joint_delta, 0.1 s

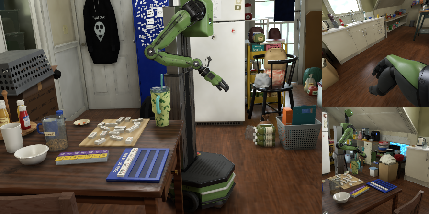R joints -50 21 131 -34 80, 268 -188 151, 35 55 -76, 74 -66 -13, 31, tips 15 24 125, 24 70 125, 6 69 126, -10 40 66. Torso joints 818. Base. Camera 876 -2165 653, -45 85 -28, 89 45 -7

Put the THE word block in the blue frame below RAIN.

R501501500499501499t500500500i500499500m500500500r500501499 B480500516
